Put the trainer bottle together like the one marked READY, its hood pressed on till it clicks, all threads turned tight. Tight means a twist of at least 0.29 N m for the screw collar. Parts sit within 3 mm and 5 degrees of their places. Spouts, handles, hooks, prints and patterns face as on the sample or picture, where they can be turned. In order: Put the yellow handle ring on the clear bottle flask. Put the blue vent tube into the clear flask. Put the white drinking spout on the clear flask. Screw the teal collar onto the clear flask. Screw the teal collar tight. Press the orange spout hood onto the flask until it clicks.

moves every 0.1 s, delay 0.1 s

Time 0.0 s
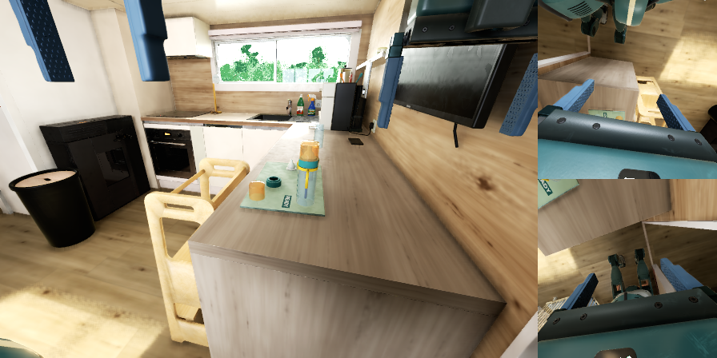C524 R548516306501600500594500465110e574482238 L462503296500600501406500534110e408484259 E520524

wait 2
B500502500
B500504499
B500506498
B499507498
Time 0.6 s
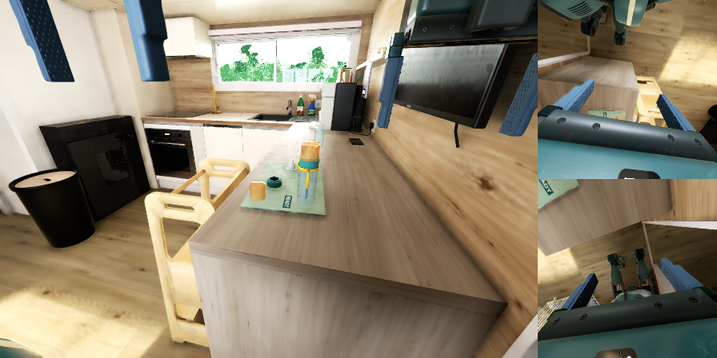C524 R548516306501600500594500465110e574482238 L462503296500600501406500533110e408484259 E520524

B499508498
B499510498
B499513497
B499514496
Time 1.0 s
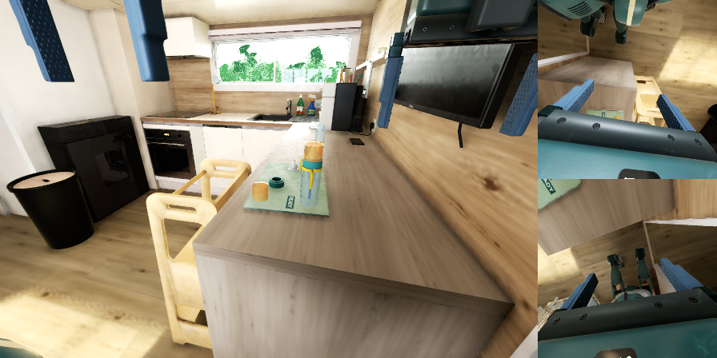C524 R548516306500600500594500465110e574482238 L462503296500600501406500533110e408484259 E520524

B499516496
B499517496
B499519495
B498520495
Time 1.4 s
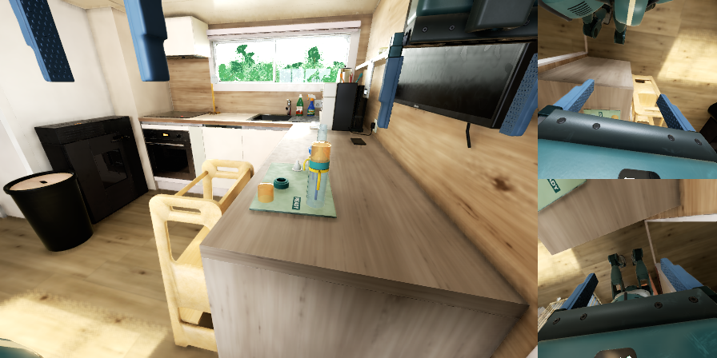C524 R548516306500600500594500465110e574482238 L462503296500600501406500533110e408484259 E520524

B498522495
B498524494
B498525493
B498526493
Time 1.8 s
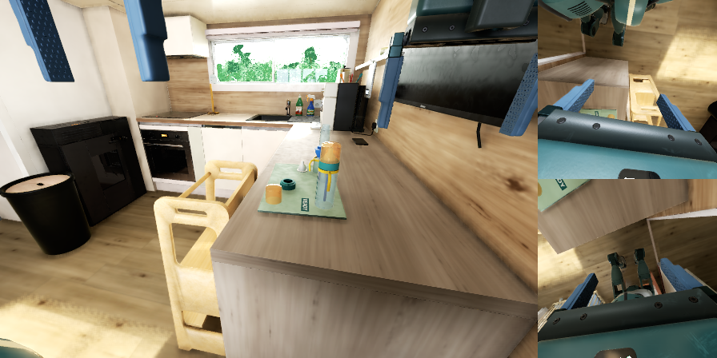C524 R548516306500600500594500465110e575482238 L462503296500600501406500533110e409484258 E520524

B498528493
B498529493
B498531493
B498532492
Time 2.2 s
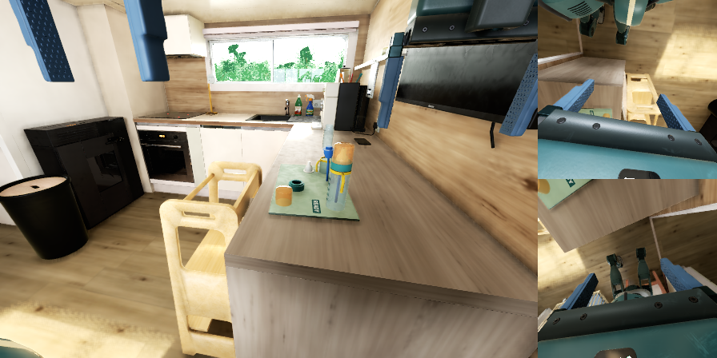C524 R548516306500600500594500465110e574482238 L462503296500600501406500533110e408484259 E520524

B498533491
B498534491
B498535492
B497536491
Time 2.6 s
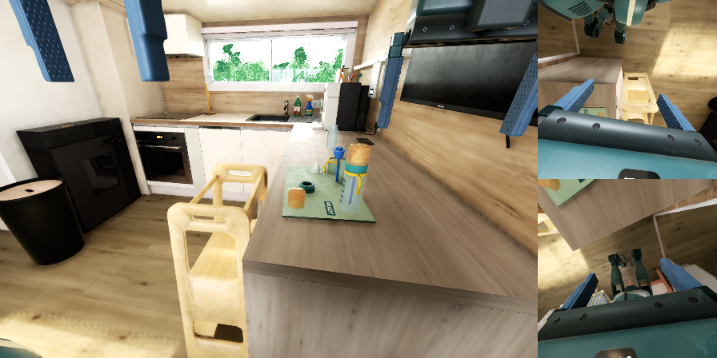C524 R548516306500600500594500465110e574482238 L462503296500600501406500533110e408484259 E520524

B497536491
B497537490
B498538490
B498539490
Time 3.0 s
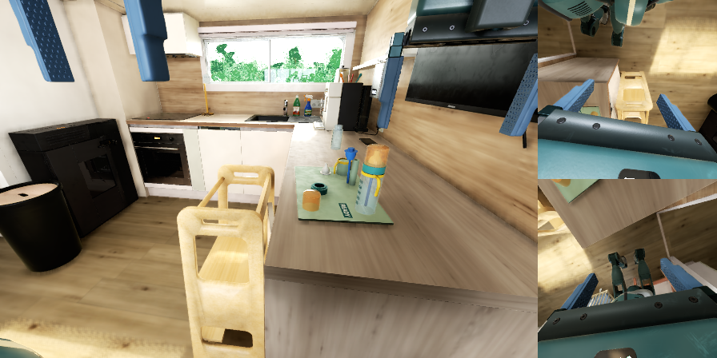C524 R548516306500600500594500465110e575482238 L462503296500600501406500533110e410484258 E520524

B497540491
B497540490
B497541490
B497541490
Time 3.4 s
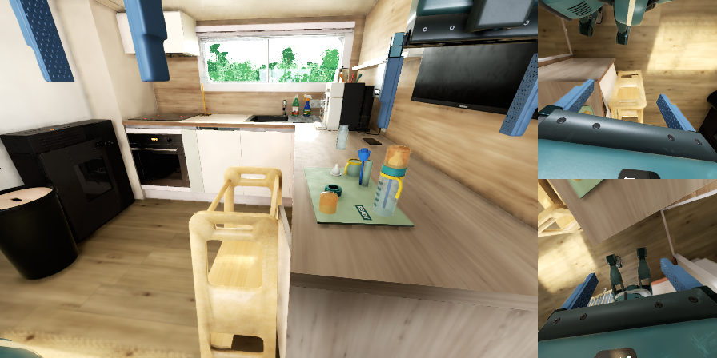C524 R548516306500600500594500465110e574482238 L462503296500600501406500533110e408484259 E520524

B497541490
B497541489
B497542489
B497542489
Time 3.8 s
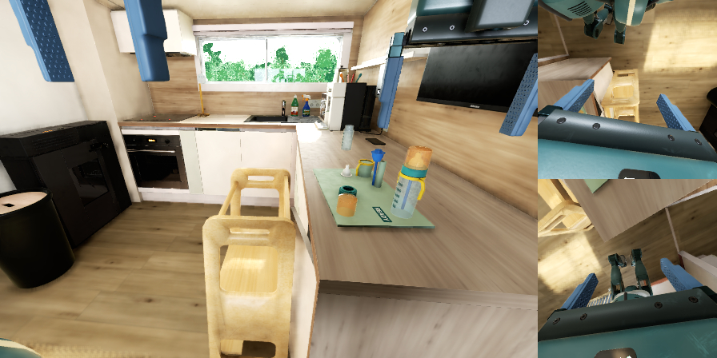C524 R548516306500600500594500465110e576482238 L462503296500600501406500533110e410484258 E520524

B497542490
B497542490
B498542490
B498541489
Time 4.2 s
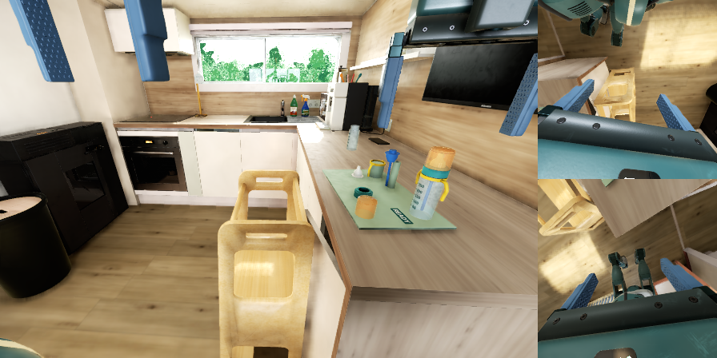C524 R548516306500600500594500465110e576482238 L462503296500600501406500533110e410484258 E520524

B497541489
B497541490
B497541490
B497540490
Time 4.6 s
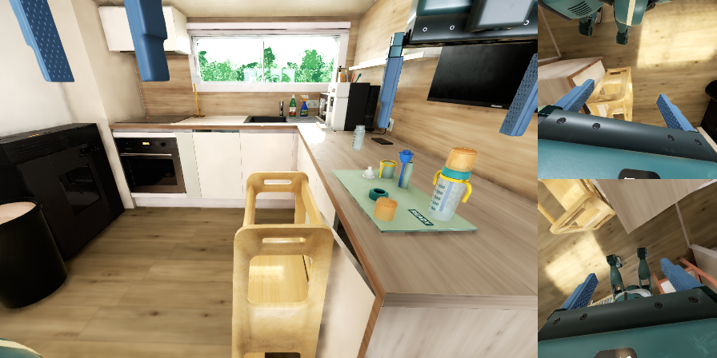C524 R548516306500600500594500465110e576482238 L462503296500600501406500533110e410484258 E520524

B497539490
B497539490
B498538491
B498537491
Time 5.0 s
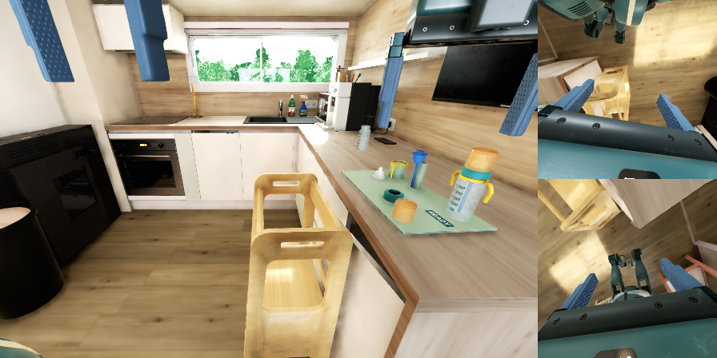C524 R548516306501600500594500465110e574482238 L462503296500600501406500533110e408484259 E520524

B498536491
B497535491
B497535491
B497534492
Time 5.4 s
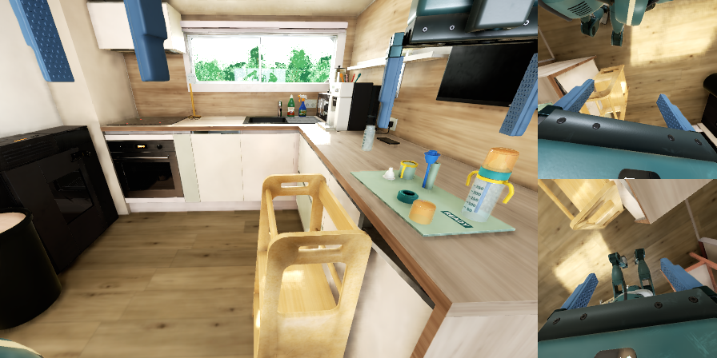C524 R548516306500600500594500465110e575482238 L462503296500600501406500533110e409484258 E520524

B498532492
B498531492
B498530492
B498529493
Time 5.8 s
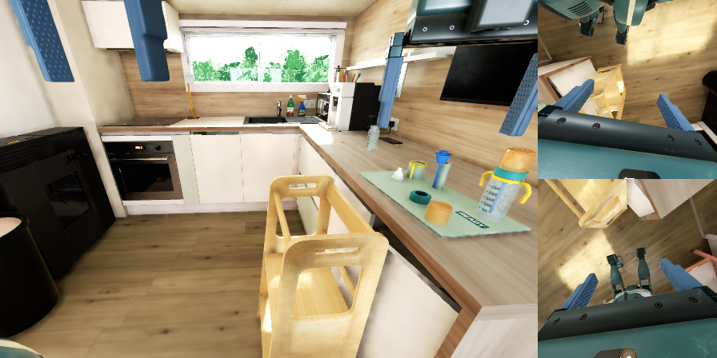C524 R548516306500600500594500465110e575482238 L462503296500600501406500533110e409484258 E520524

B498527493
B498526494
B498524494
B499523494
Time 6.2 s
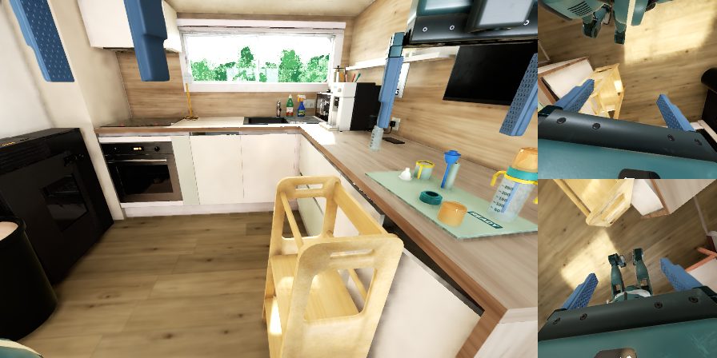C524 R548516306500600500594500465110e575482238 L462503296500600501406500533110e409484259 E520524

B499522494
B499520495
B498518496
B498517496
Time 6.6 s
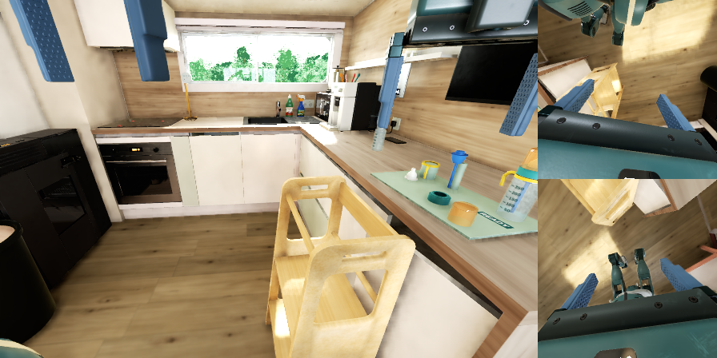C524 R548516306501600500594500465110e574482238 L462503296500600501406500533110e408484259 E520524

B499515496
B499513496
B499512497
B499510498
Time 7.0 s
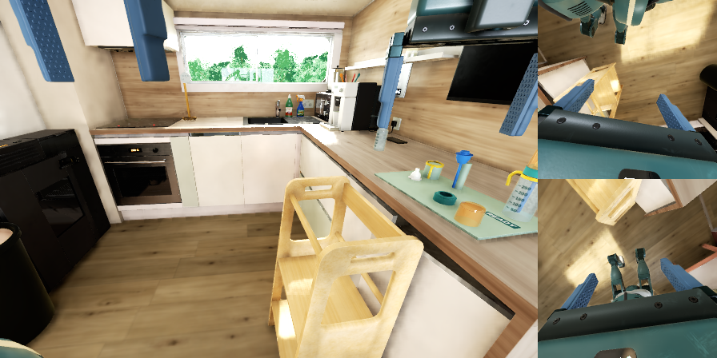C524 R548516306501600500594500465110e574482238 L462503296500600501406500533110e408484259 E520524

B500508498
B500506498
B500505499
B499503500
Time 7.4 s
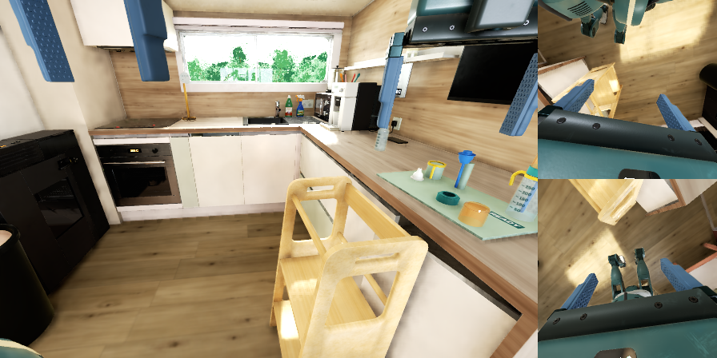C524 R548516306500600500594500465110e574482238 L462503296500600501406500533110e408484259 E520524

hold
B500501499
B501503498
B502506497
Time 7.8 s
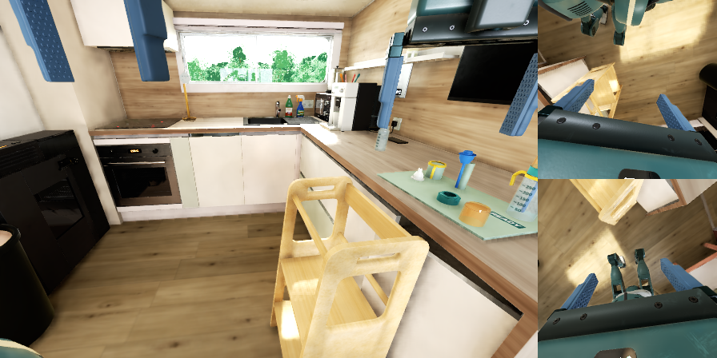C524 R548516306500600500594500465110e573482238 L462503296500600501406500533110e408484259 E520524

B502508497
B502510496
B503512495
B504514493
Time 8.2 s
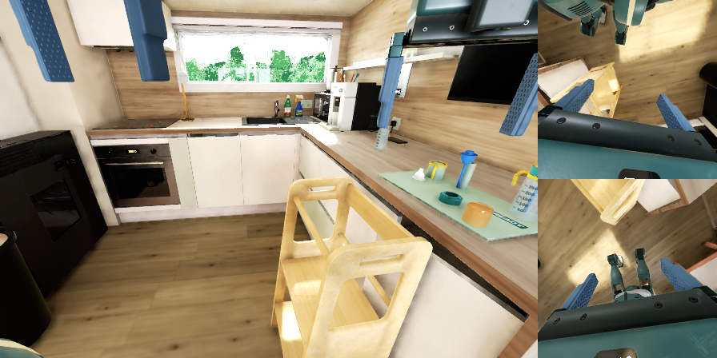C524 R548516306500600500594500465110e574482238 L462503296500600501406500533110e408484259 E520524

B504517492
B505519492
B505521491
B506522490
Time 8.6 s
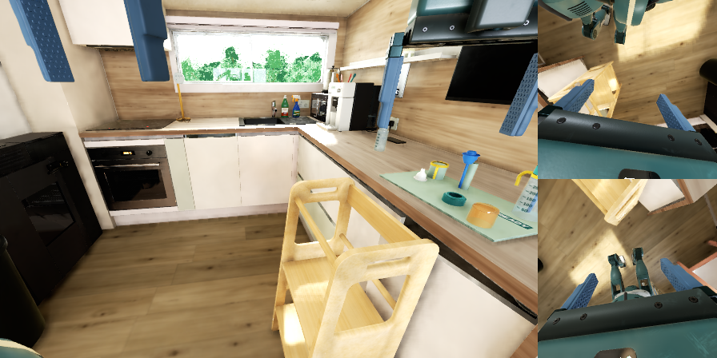C524 R548516306500600500594500465110e575482238 L462503296500600501406500533110e409484258 E520524

B506524489
B507526489
B507528488
B507529487
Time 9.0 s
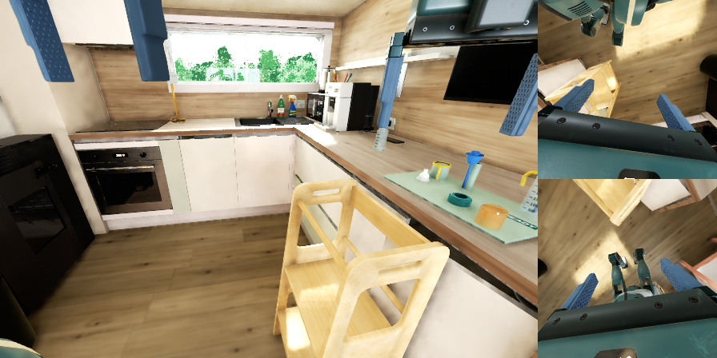C524 R548516306500600500594500465110e575482238 L462503296500600501406500533110e409484258 E520524

B508531486
B509532486
B509534485
B509535484
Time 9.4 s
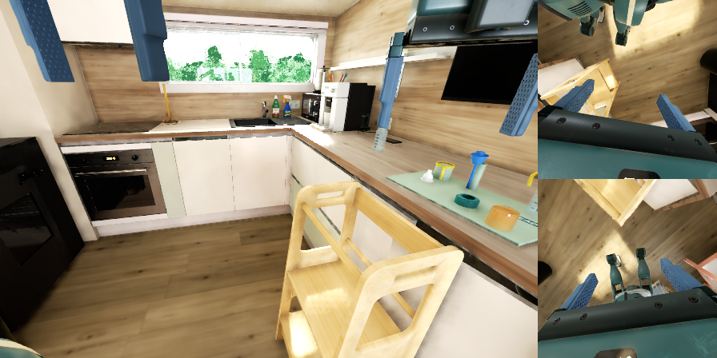C524 R548516306500600500594500465110e575482238 L462503296500600501406500533110e409484258 E520524

B509536483
B510537483
B510538483
B510539483
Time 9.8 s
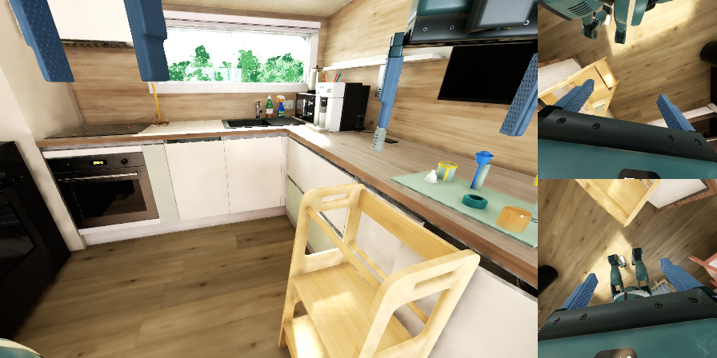C524 R548516306500600500594500465110e575482238 L462503296500600501406500533110e409484257 E520524

B510540483
B511540482
B511540482
B511541482
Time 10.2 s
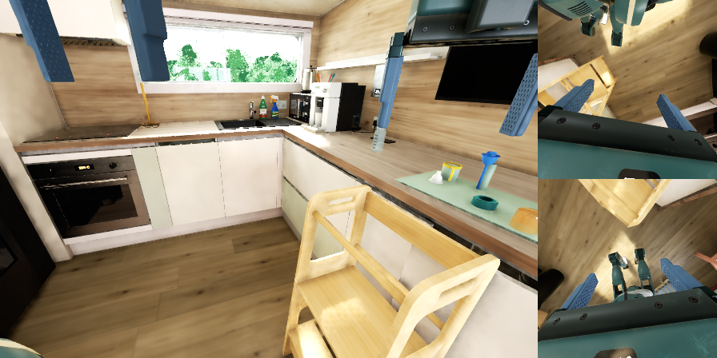C524 R548516306501600500594500465110e575482238 L462503296500600501406500533110e409484257 E520524

B510541482
B511541481
B511541481
B511541482
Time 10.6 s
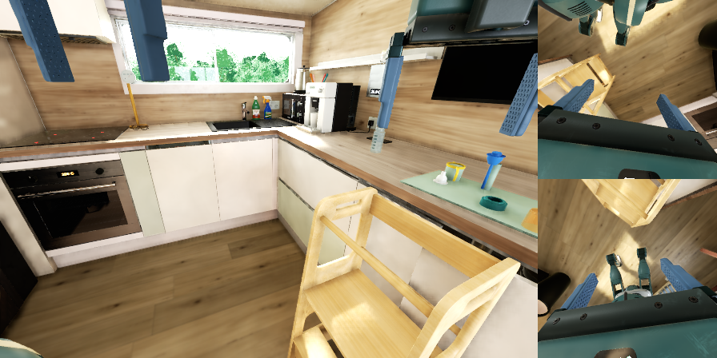C524 R548516306501600500594500465110e575482238 L462503296500600501406500533110e409484257 E520524

B510541482
B510540482
B511539482
B511539483
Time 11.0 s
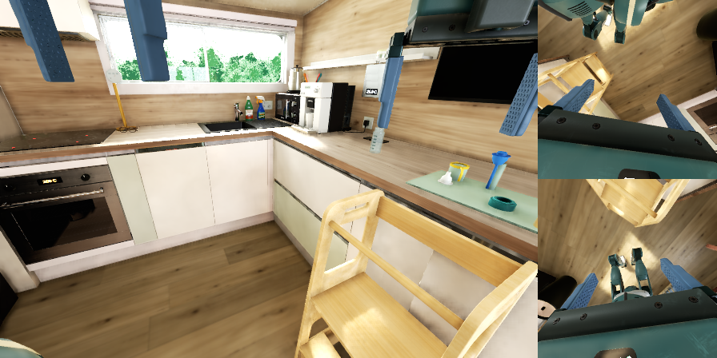C524 R548516306501600500594500465110e575482238 L462503296500600501406500533110e409484257 E520524

B510538483
B509538483
B509536484
B509535484
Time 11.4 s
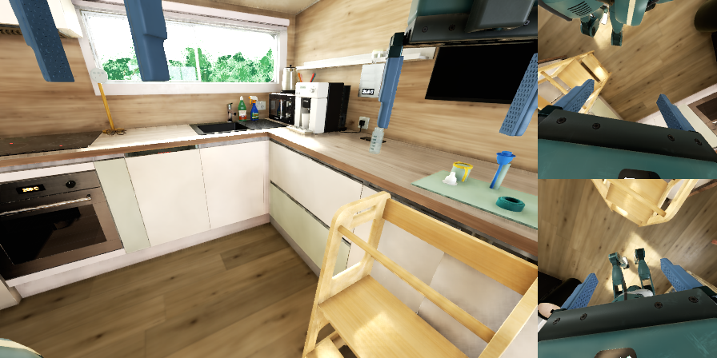C524 R548516306501600500594500465110e574482238 L462503296500600501406500533110e408484259 E520524

B509534485
B509533485
B508531486
B508530487
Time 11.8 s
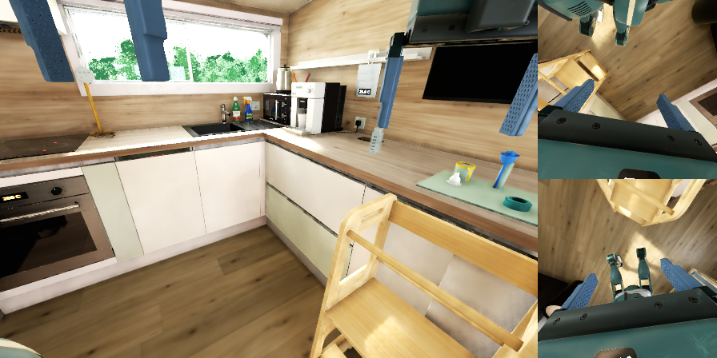C524 R548516306501600500594500465110e574482238 L462503296500600501406500533110e408484259 E520524

B507528488
B507527488
B506525489
B506523490
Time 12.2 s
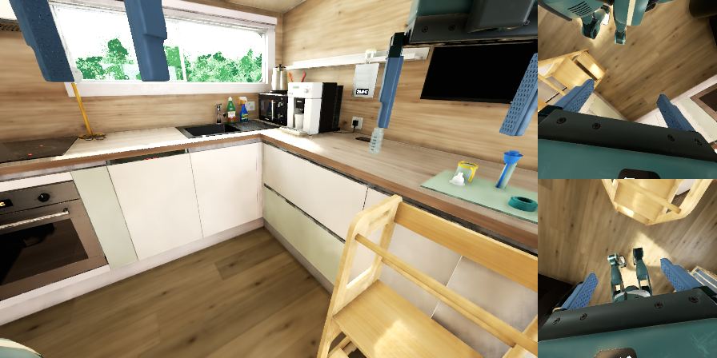C524 R548516306501600500594500465110e574482238 L462503296500600501406500533110e408484259 E520524

B505521490
B505518491
B504516493
B504515494
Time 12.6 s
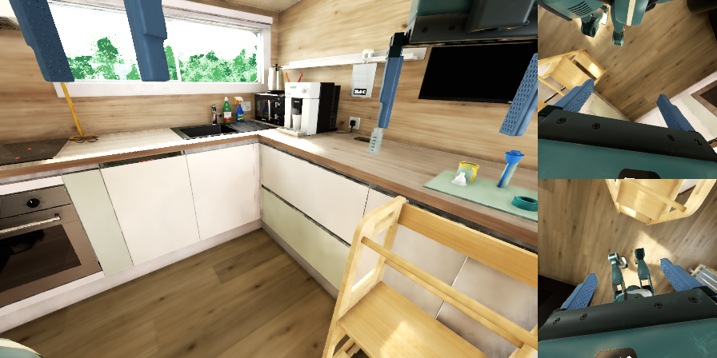C524 R548516306501600500594500465110e574482238 L462503296500600501406500533110e408484258 E520524

B503513494
B503511495
B502508496
B501506498
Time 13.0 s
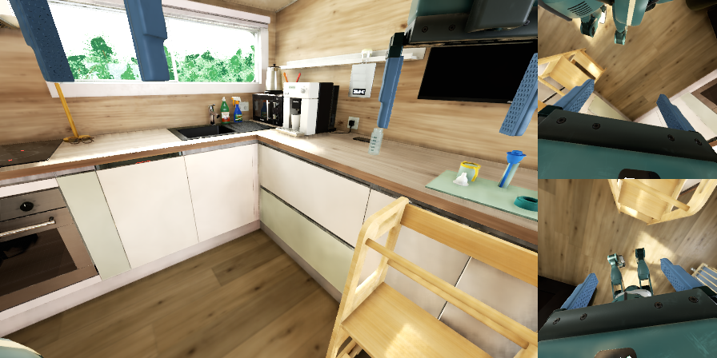C524 R548516306501600500594500465110e574482238 L462503296500600501406500533110e408484259 E520524

B501503499
hold
B501501499
B502504498
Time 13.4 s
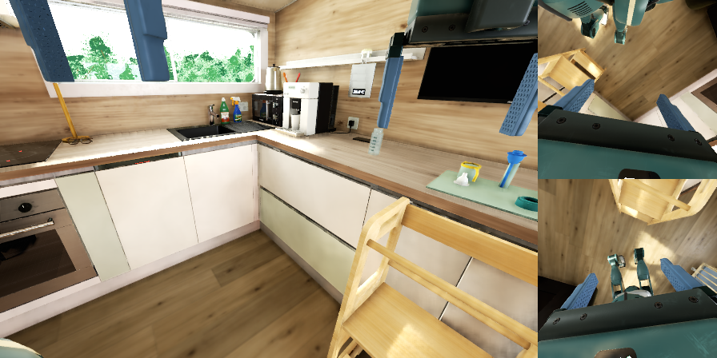C524 R548516306501600500594500465110e574482238 L462503296500600501406500533110e408484259 E520524

B504506497
B507508496
B509511495
B510513494
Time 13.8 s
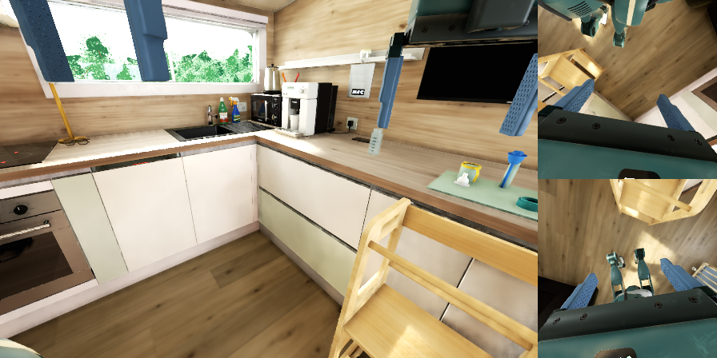C524 R548516306500600500594500465110e574482238 L462503296500600501406500533110e408484258 E520524

B511515493
B513518492
B515520491
B517522490
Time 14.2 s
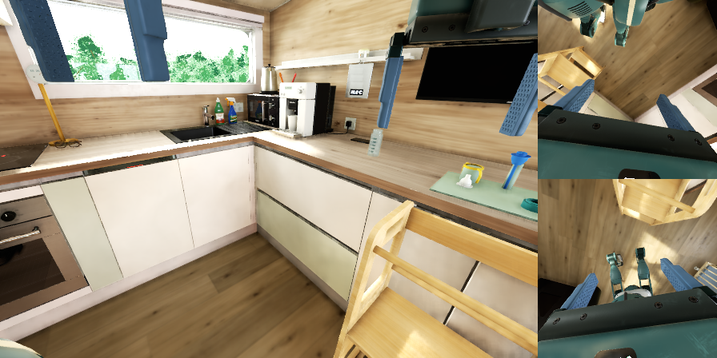C524 R548516306500600500594500465110e574482238 L462503296500600501406500533110e408484259 E520524

B519523489
B520525488
B521527487
B522529487
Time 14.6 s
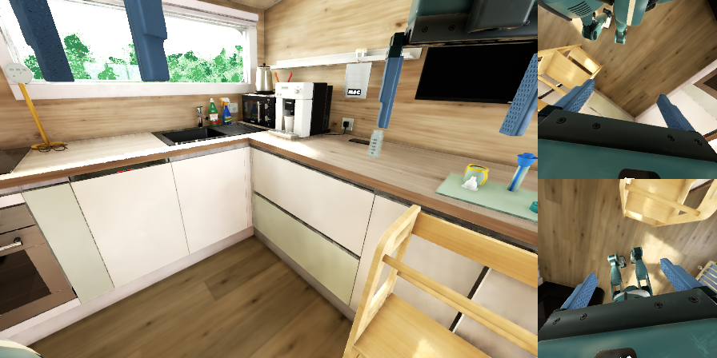C524 R548516306500600500594500465110e574482238 L462503296500600501406500533110e408484259 E520524

B524531486
B526533485
B527534484
B527534484
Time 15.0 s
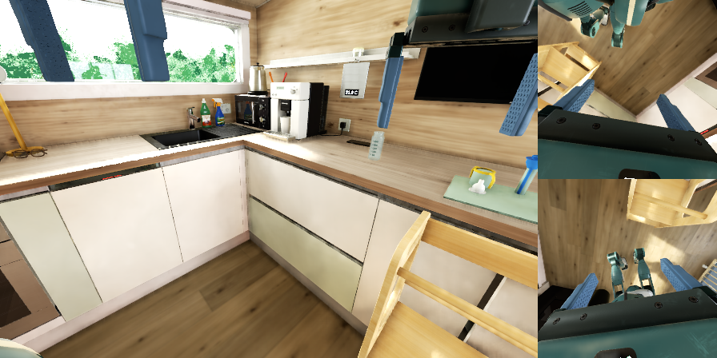C524 R548516306500600500594500465110e574482238 L462503296500600501406500533110e408484259 E520524

B528536483
B529537483
B530538482
B530538482
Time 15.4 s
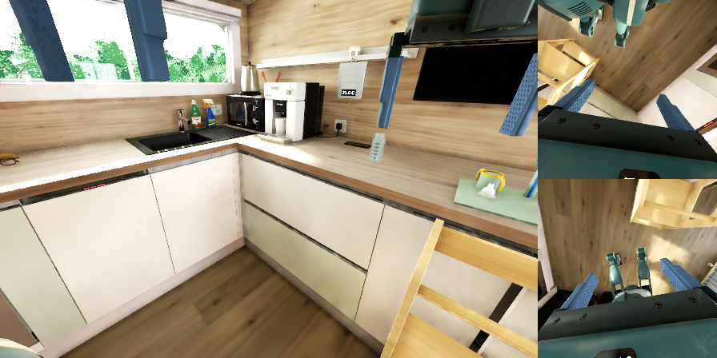C524 R548516306501600500594500465110e574482238 L462503296500600501406500533110e408484259 E520524

B531539482
B532540482
B532541481
B532541481
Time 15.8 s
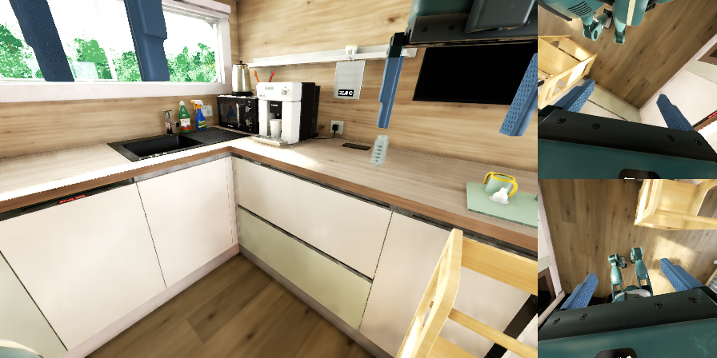C524 R548516306500600500594500465110e575482237 L462503296500600501406500533110e409484256 E520524

B532540481
B532540481
B532540481
B532540481
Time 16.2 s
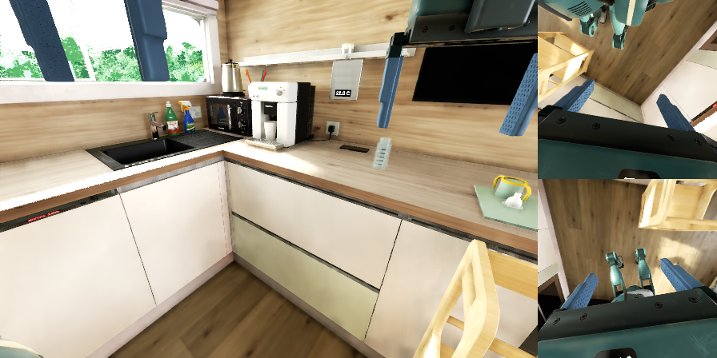C524 R548516306500600500594500465110e575482237 L462503296500600501406500533110e409484256 E520524

B531540482
B530539482
B530538482
B530537482
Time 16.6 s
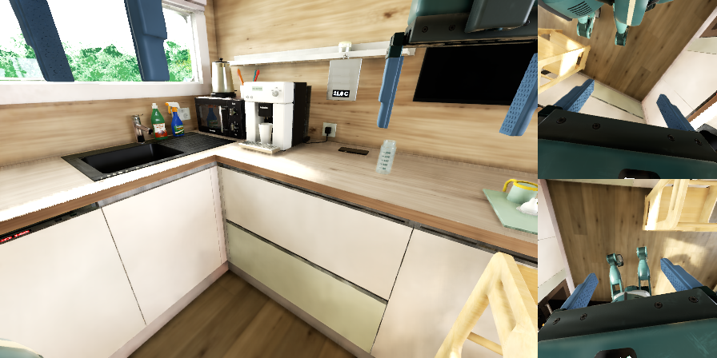C524 R548516306501600500594500465110e574482238 L462503296500600501406500533110e408484259 E520524

B529536483
B527535484
B526534485
B526533485
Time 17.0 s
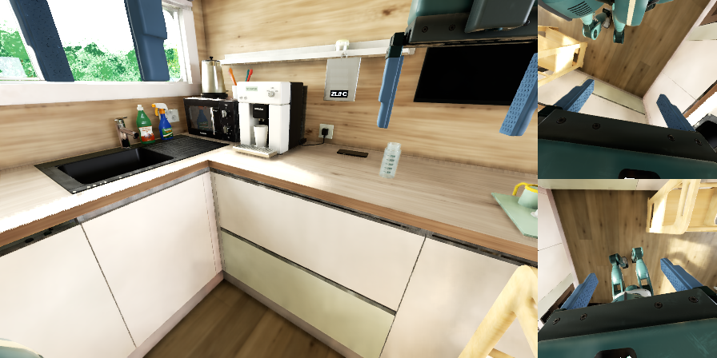C524 R548516306500600500594500465110e575482237 L462503296500600501406500533110e409484257 E520524

B525531485
B523530486
B521528487
B520526488
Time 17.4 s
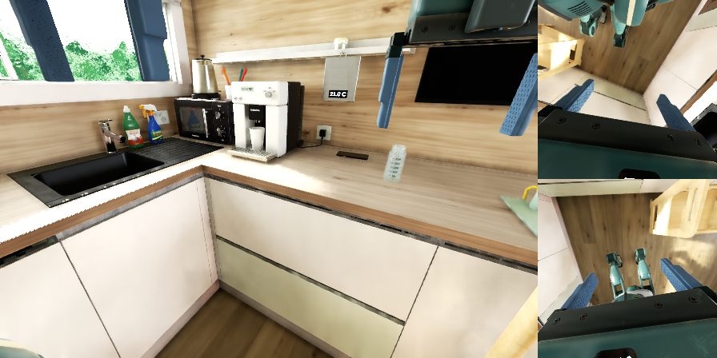C524 R548516306501600500594500465110e574482238 L462503296500600501406500533110e408484259 E520524

B519524489
B517522490
B515520491
B514517492
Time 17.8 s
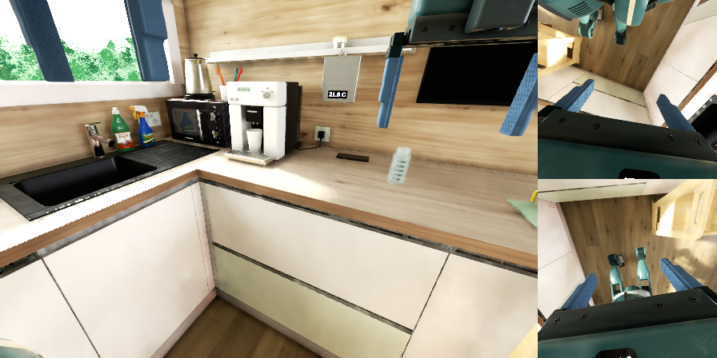C524 R548516306501600500594500465110e574482238 L462503296500600501406500533110e408484259 E520524

B512515493
B511514493
B509512495
B507509496
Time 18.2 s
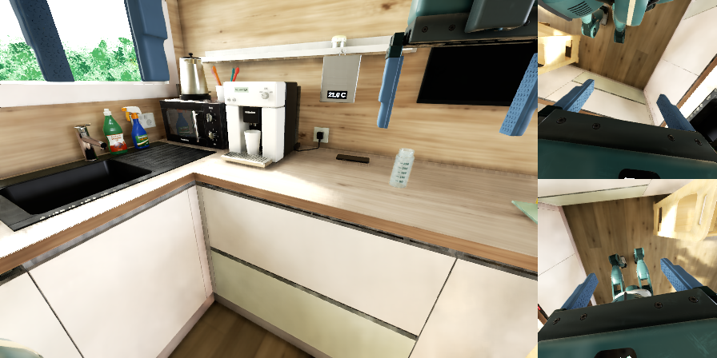C524 R548516306501600500594500465110e574482238 L462503296500600501406500533110e408484259 E520524

B504506497
B503504498
hold
hold
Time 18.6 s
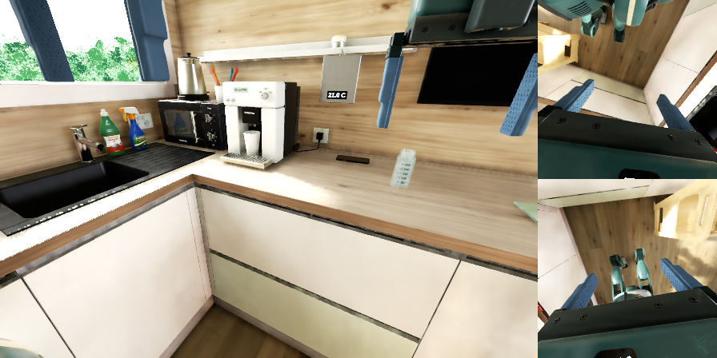C524 R548516306501600500594500465110e574482238 L462503296500600501406500533110e408484259 E520524

hold
hold
hold
hold
E493500
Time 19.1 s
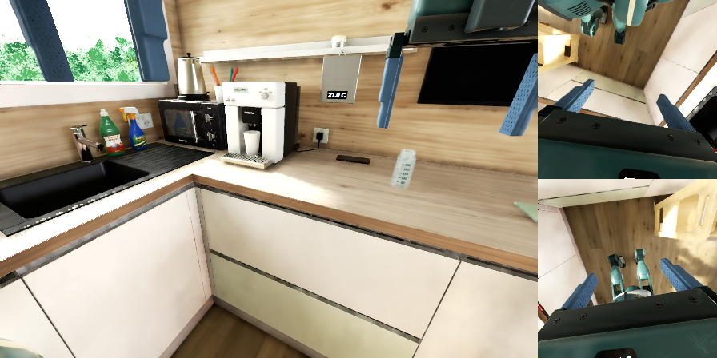C524 R548516306501600500594500465110e574482238 L462503296500600501406500533110e408484259 E520524

E473502
E442504
E408506
E379507
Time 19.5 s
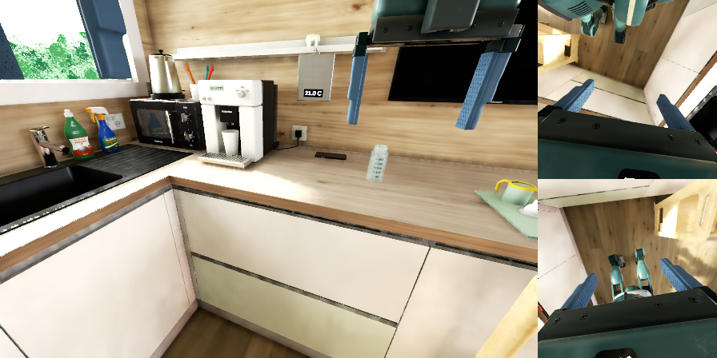C525 R531515314500600500599500484110e569481253 L449503287500600501401500515110e402484241 E509525

E359508
E350509
E353509
E369508
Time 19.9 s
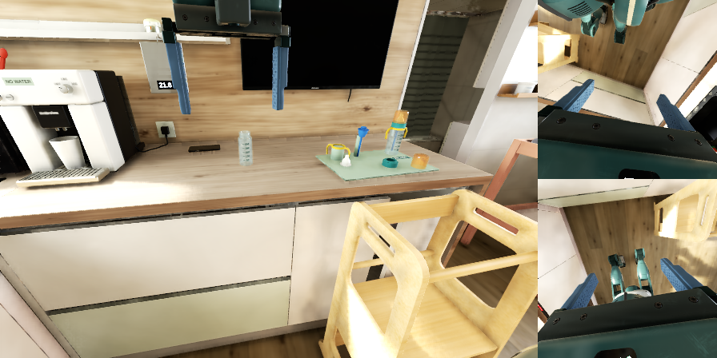C527 R480514318500600501593500537110e544480284 L422502253500600501407500462110e406483189 E478527

E394507
E428505
hold
hold
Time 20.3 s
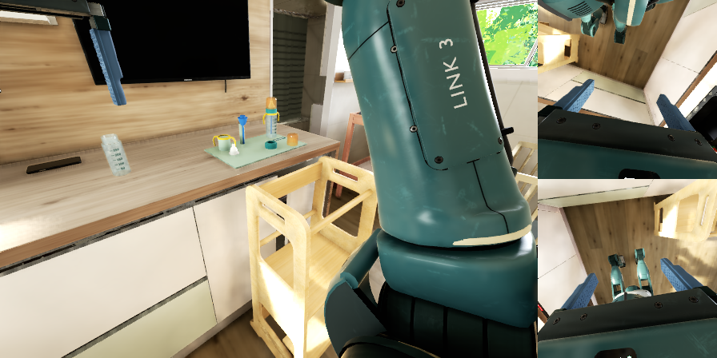C529 R441514300500600501569500573110e513480297 L416501218499600500432500427110e429482153 E453528

hold
hold
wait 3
B502499500
B509498500
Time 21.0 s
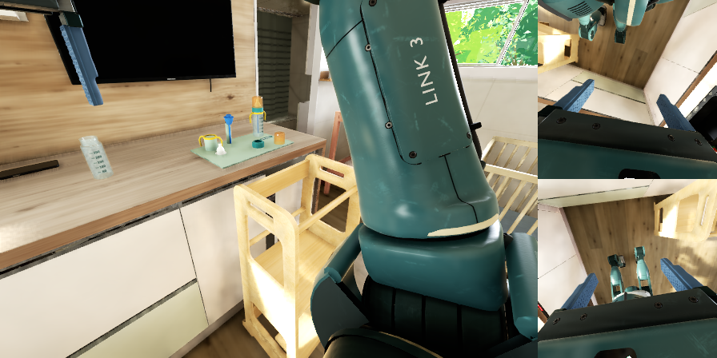C529 R438514298500600501566500575110e511479298 L417501215499600500435500424110e431482151 E451529

B519496500
B530495499
B539493499
B547491499
